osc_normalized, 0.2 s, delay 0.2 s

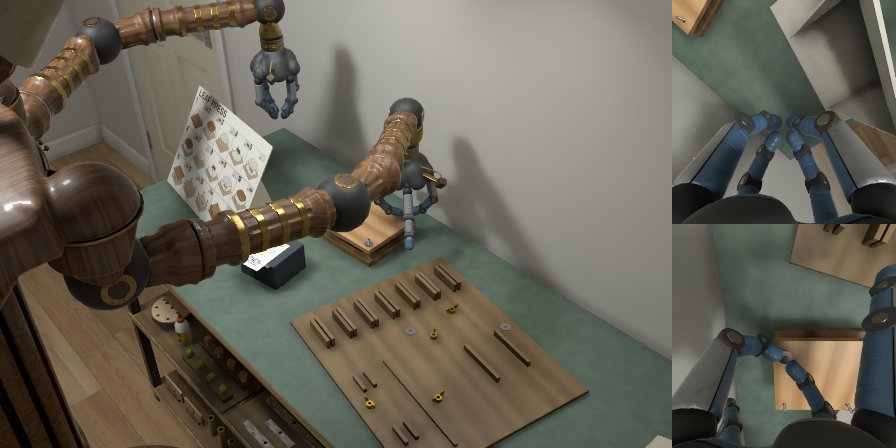R 891 -74 72, 0 0 -100, -75 66 0, 14, tips 0 -16 163, 142 0 162, 0 17 163, -136 0 166. L 821 337 238, 0 0 -100, -100 -8 0, 16, tips 0 18 179, 18 0 179, 0 -18 178, -18 0 179. Base. Camera -179 -1156 1193, 49 63 -60, 76 -64 -5

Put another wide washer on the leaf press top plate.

[0.001, 0.000, -0.003, 0.000, 0.000, 0.000, 0.90, 0.000, 0.000, 0.000, 0.000, 0.000, 0.000, 0.000, 0.000, 0.000, 0.000, 0.000, 0.000, 0.000, 0.000, 0.000, 0.000, 0.000, 0.000, 0.83, 0.000, 0.000, 0.000, 0.000, 0.000, 0.000, 0.000, 0.000, 0.000, 0.000, 0.000, 0.000, 0.000, 0.000, 0.000]
